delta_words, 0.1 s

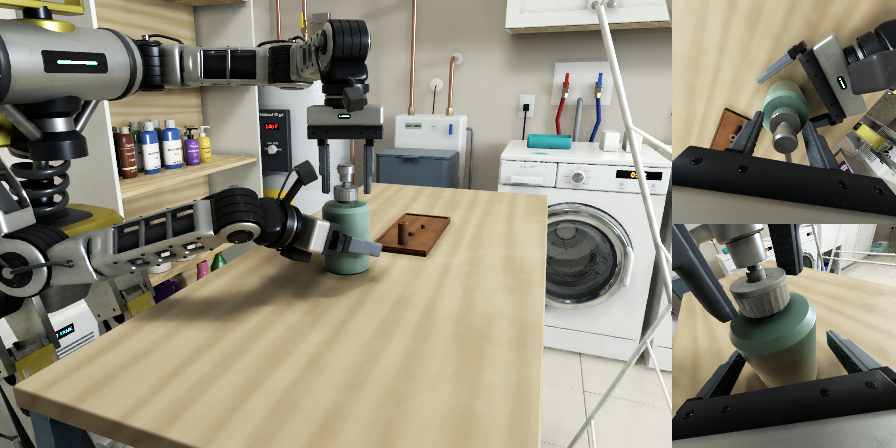R 16 248 748, 71 37 60, 65 0 -76, 110. L 15 157 747, 0 100 -1, -99 1 12, 53. Camera 293, 0 28 96, 100 1 0

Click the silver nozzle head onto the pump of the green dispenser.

R left 12 up 6 near 10 L up 17
